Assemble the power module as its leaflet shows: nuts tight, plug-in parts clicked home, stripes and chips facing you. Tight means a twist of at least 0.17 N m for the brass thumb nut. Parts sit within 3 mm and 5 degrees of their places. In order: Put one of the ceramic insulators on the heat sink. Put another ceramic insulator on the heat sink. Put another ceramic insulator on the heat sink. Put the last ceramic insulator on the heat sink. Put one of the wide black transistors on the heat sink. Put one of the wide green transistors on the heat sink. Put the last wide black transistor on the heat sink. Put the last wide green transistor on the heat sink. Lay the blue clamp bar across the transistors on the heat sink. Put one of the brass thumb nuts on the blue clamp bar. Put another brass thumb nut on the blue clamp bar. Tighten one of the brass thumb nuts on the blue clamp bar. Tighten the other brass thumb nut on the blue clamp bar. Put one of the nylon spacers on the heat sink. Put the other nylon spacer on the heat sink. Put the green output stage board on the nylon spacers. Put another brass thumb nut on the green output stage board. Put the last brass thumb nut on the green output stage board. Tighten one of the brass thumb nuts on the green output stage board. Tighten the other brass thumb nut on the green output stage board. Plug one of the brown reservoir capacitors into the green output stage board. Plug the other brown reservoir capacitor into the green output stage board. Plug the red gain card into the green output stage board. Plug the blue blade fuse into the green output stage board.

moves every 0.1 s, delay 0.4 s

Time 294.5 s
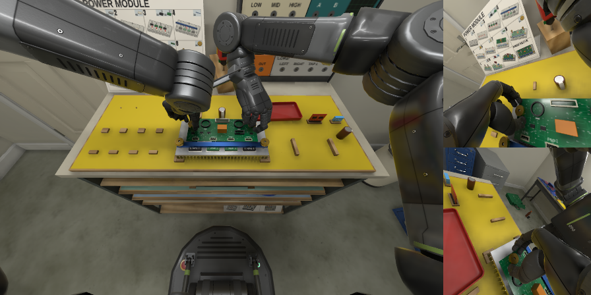C558 R525583327500600500553500415029t515525624i524569626m506569625r490541566l479539559e569525302 L479583327500600501553501415028t514474624i524431625m506432625r490460566l478461560e426497284 E500545

R500499499500503500500t500504500i500496500m500496500 L500499499500502500500t500496500i500505500m500505500
R500499499500509500500t500499500i500496500m500496500 L500499499500509500500t500501500i500505500m500506500
R500500499500529500500i499500500m500496500e511502498 L500500499500530500500t500498499i499501499m500502499
R500500499501548500500t500503499i499499499m500499499 L500500499500548500500t500493498i499502499m500503498r500500498l501500498
R500499499501555500500t501508499i499497499m500498499r500500498l500500499e531501493 L500500498500555500500t501487496i499503498m500504497r500500497e441527488
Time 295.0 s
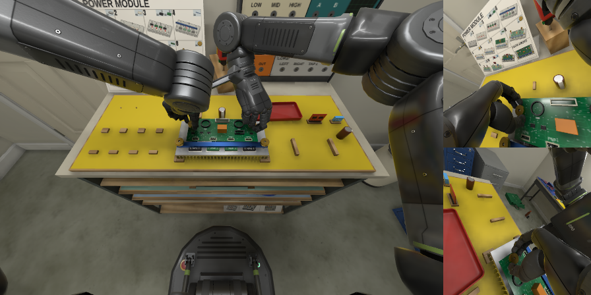C558 R525583327500600500552500415021t515528624i524563625m506565625r490541566l479539559e569525302 L479583327500600501552501414020t515471624i524436625m506436626r490460566l478461560e426497284 E500545

R500499499500554501500t501512497i499494498m500496498r500500497l501500497 L500499498500554500500i499504499l501500497
R501498499500547501500e535498488 L500499498500547500500t500490497r500500497
R501499498500541501500t502511497i499493498m500495498r500500497l501501497e534503488 L500499499501540500500i499505499m500505498r500500497l501500497
R501499498500537501500t502508498m500496499r500500497 L500499499501537499500
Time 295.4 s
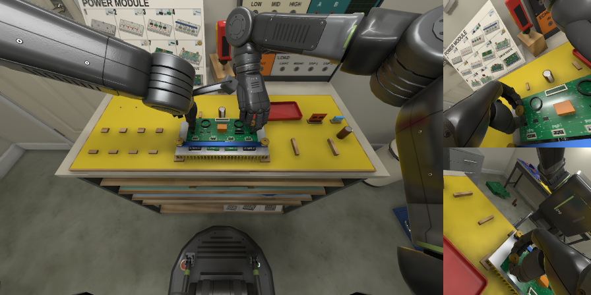C558 R525583327501600501516501401020t515528624i523563625m506563625r490541566l479539559e573526301 L479583327500600500516500401018t515471624i524437625m506438625r490460565l479461559e414499282 E500545

R501499498500536501500t503510498l500500498 L500499499500536499500r500500497l500500498e480529500
R501498498500536500500t503511497r500500497l500500498 L500499499500536500500t500491498l500500498e482542507
R501499498500535500500l500500498 L500499499500536500500e485551512
R501499498500538500500r500501497l500501498 L500499499501539500500r500499498l500499498e493554515
